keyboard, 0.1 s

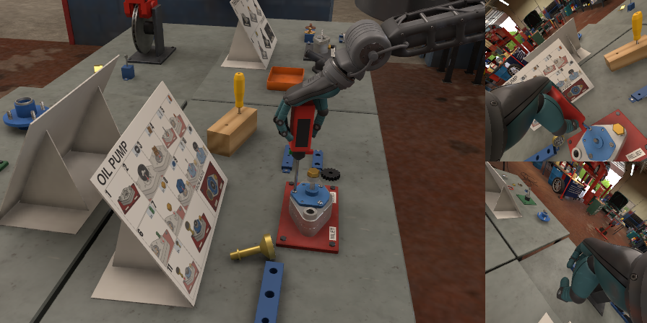R -62 268 1734, -1 100 0, -98 -1 -21, 13, tips 17 27 107, 17 67 108, 6 43 74, -10 41 66. L 125 440 854, -1 100 0, 98 1 -18, 35, tips 22 -22 124, 19 -74 125, 4 -70 125, -12 -66 121. Base. Camera 655, 0 52 86, 100 -1 0

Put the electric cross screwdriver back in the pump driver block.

L> x14
